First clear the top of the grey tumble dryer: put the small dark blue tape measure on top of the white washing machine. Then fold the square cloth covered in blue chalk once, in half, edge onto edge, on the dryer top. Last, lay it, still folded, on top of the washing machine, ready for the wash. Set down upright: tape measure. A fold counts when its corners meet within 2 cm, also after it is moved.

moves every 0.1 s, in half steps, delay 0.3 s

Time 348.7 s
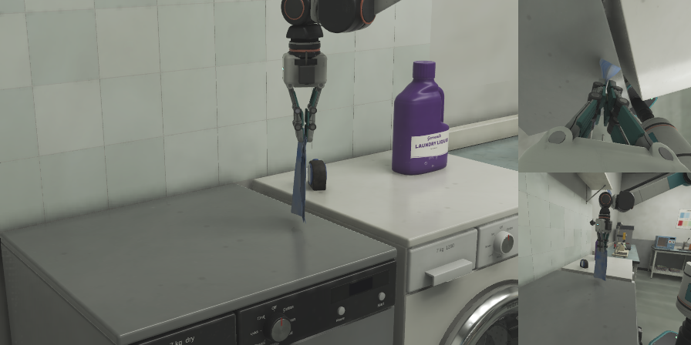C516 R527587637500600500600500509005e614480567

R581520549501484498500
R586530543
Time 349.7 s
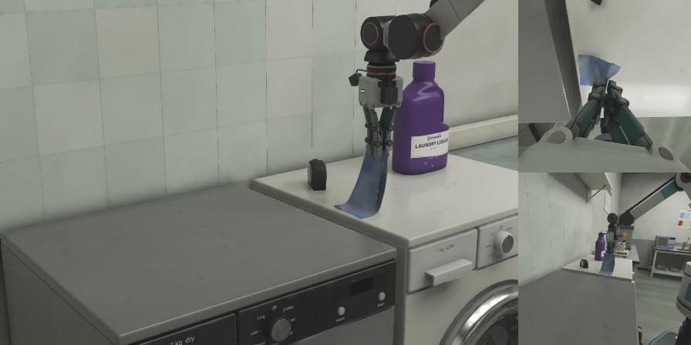C516 R570605664499600499593501536005e627481581

R562548523
R557538520
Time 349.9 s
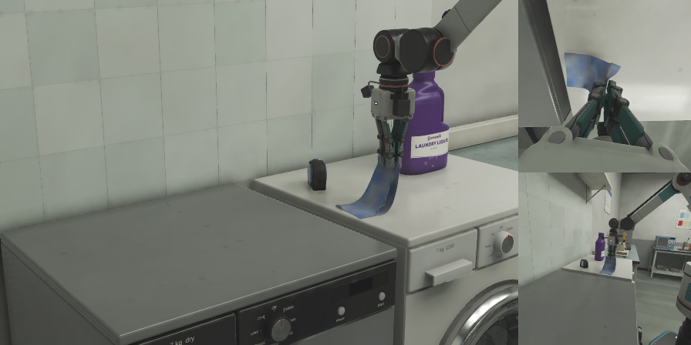C516 R577612667500600500593501536005e628483585

R551532518
R550528517
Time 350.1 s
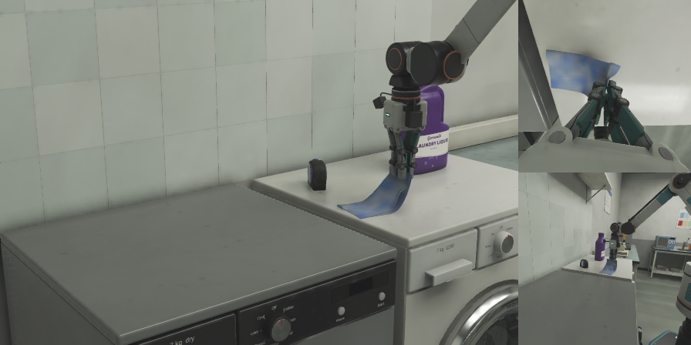C516 R585619669500600500593501536005e629485589

R550524517
R546522515
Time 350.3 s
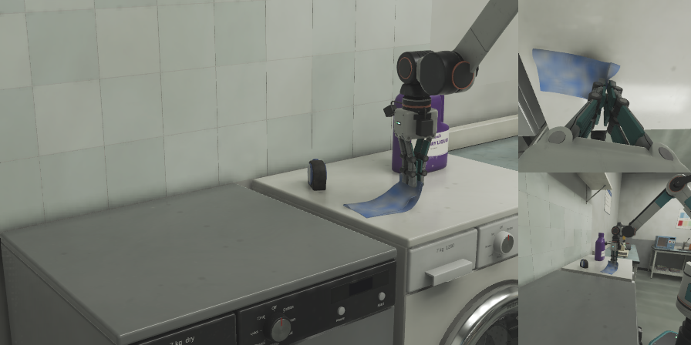C516 R591624672500600499593501536005e631488593

R541520512
R525510507
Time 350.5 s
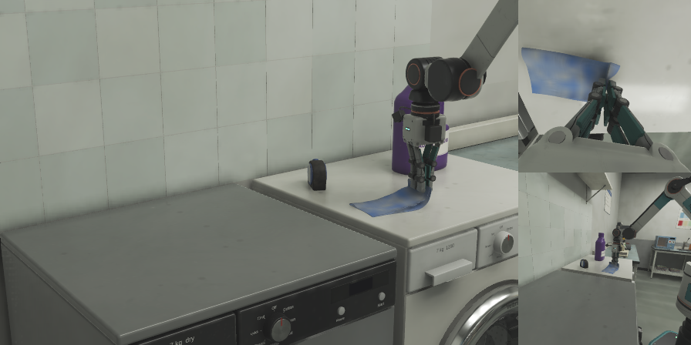C516 R596627674500600500593500536005e633489595

hold
hold
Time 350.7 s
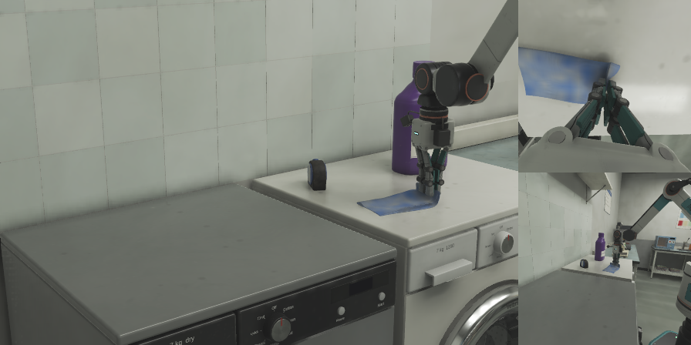C516 R601630676500600499593500536005e634491598

hold
hold
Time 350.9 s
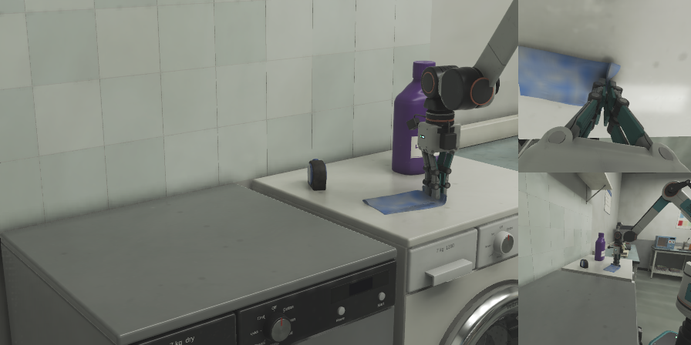C516 R605632677500600499593500536005e635492599

hold
R502496496
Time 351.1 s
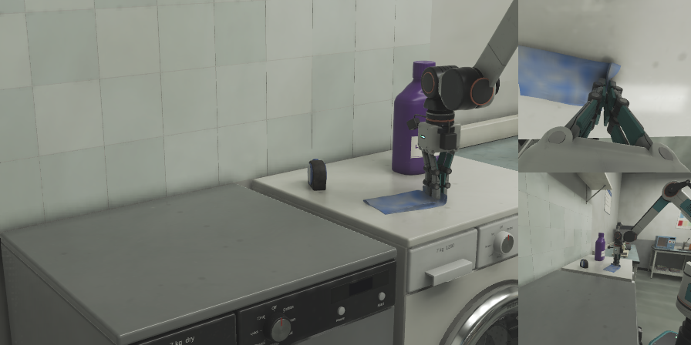C516 R605632677500600500593500536005e635492599

hold
R502496496
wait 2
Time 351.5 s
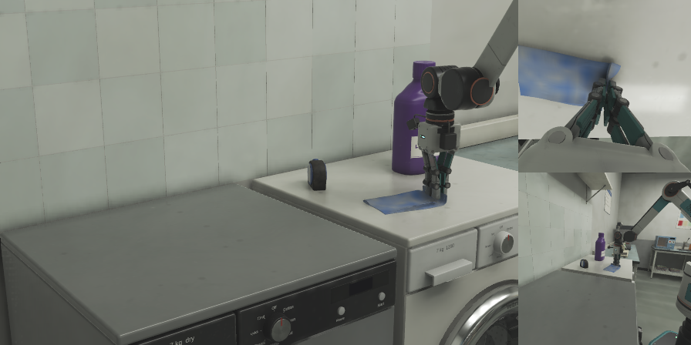C516 R605632677500600500593500536005e635492599

R501498498500500500511
hold
hold
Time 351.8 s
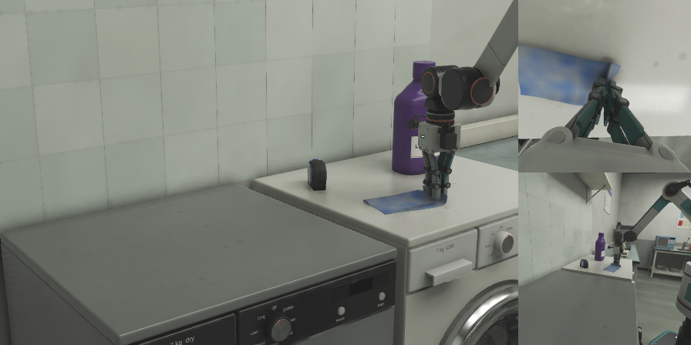C516 R605632677500600500593500536005e635492599

hold
R511492501502500501524
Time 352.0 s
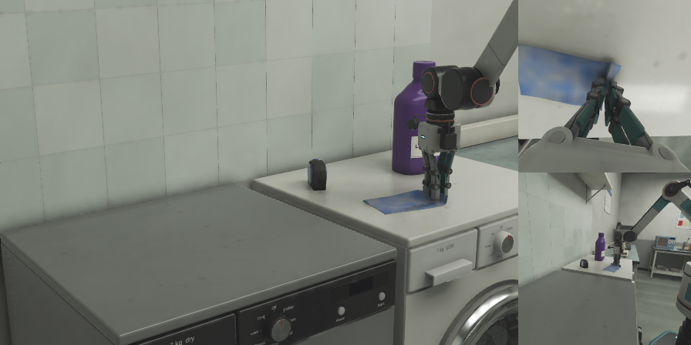C516 R605632677500600499593500536014e635492599

R530488507
R537476511500500500518
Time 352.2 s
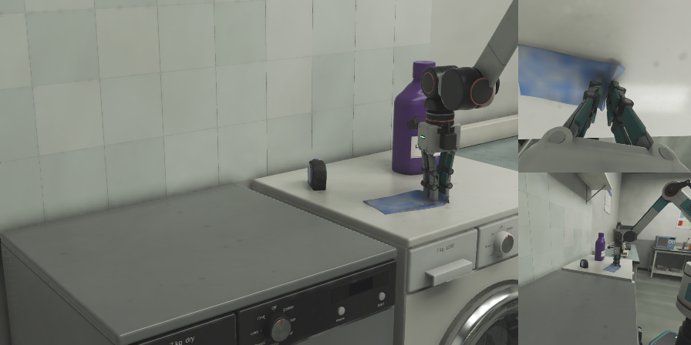C516 R604632677500600499593500536016e635492599

R529456509
R514436502500500500506
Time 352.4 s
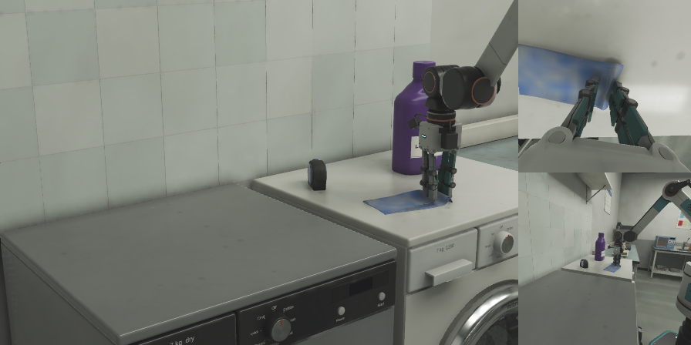C516 R606631677500600500593500536036e636492599

R504422497
R494414495500500500506
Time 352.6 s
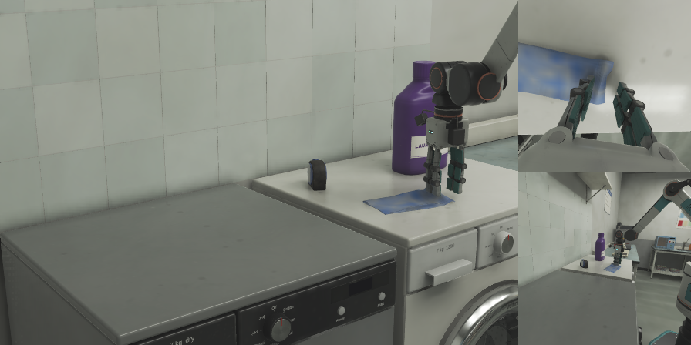C516 R610628679500600500593500536044e638490598

R486414493
R484422492500500500504
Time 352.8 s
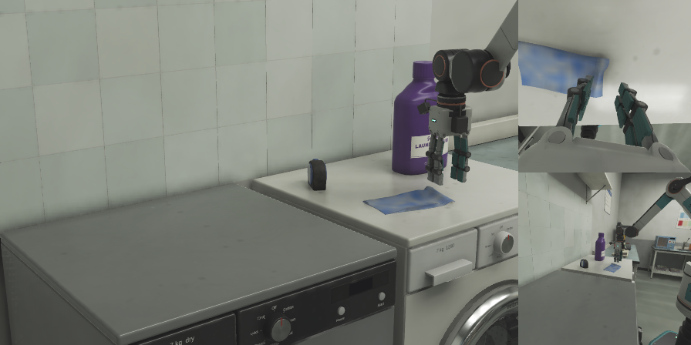C516 R611621679500600500593500536050e640487595

R486432491
R490452493
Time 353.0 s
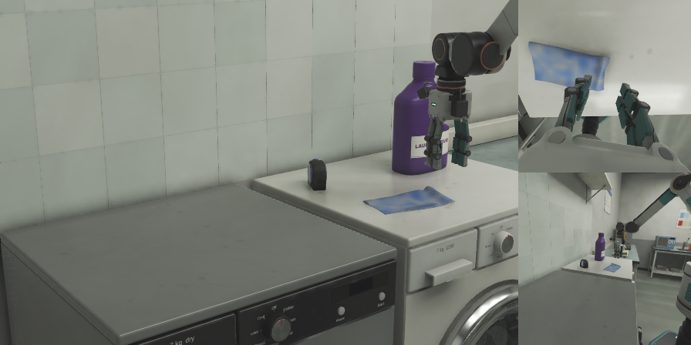C516 R610611679500600499593500536056e641482591

R495478496
hold
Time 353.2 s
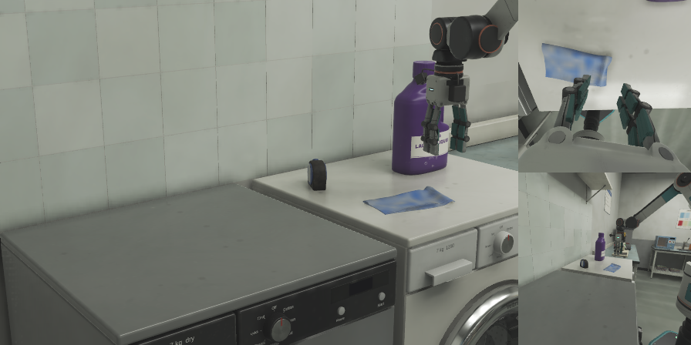C516 R608603678500600499593500536060e642479586

hold
hold
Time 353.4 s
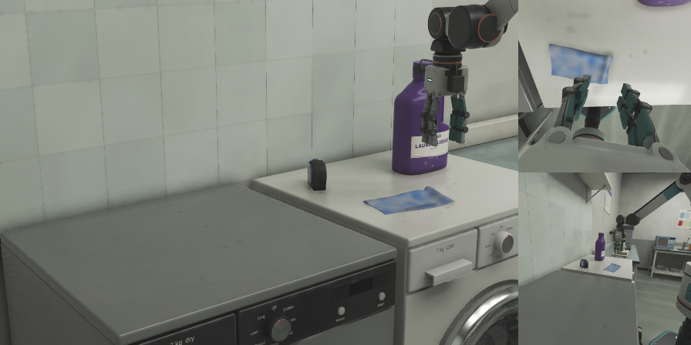C516 R607599678500600499593500536060e642477583

hold
hold
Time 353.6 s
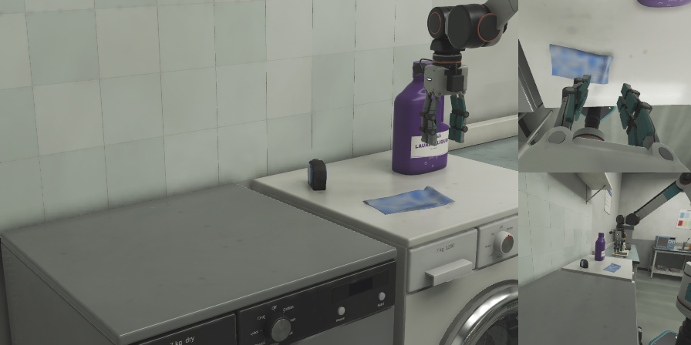C516 R607599678500600499593500536060e642477583

hold
hold
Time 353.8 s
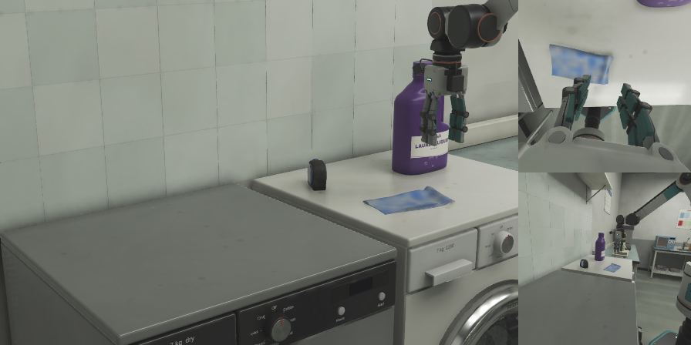C516 R607599678500600499593500536060e642477583

hold
hold
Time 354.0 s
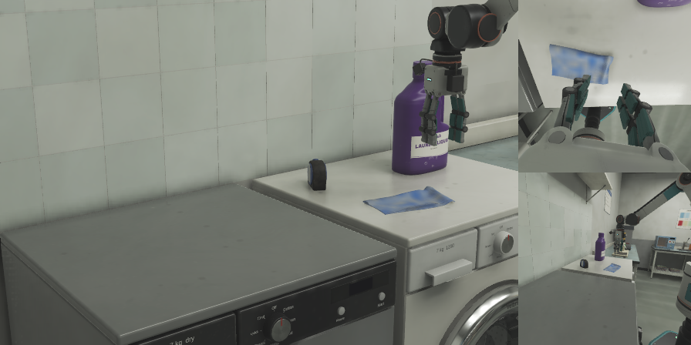C516 R607599678500600499593500536060e642477583

hold
hold
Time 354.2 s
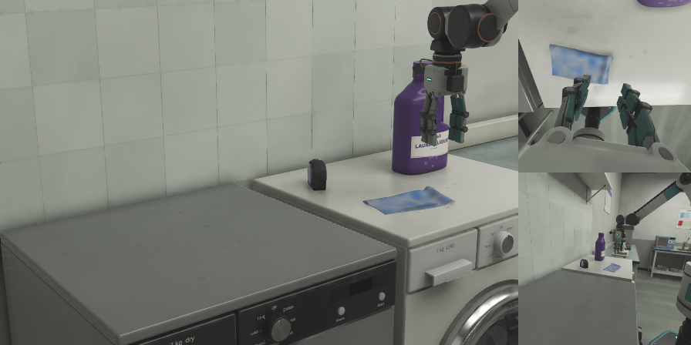C516 R607599678500600499593500536060e642477583

hold
hold
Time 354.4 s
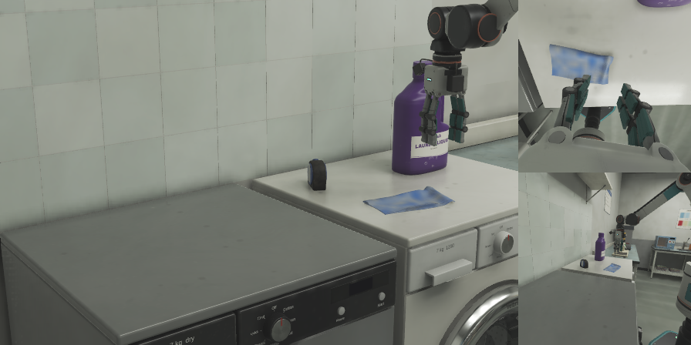C516 R607599678500600499593500536060e642477583

done
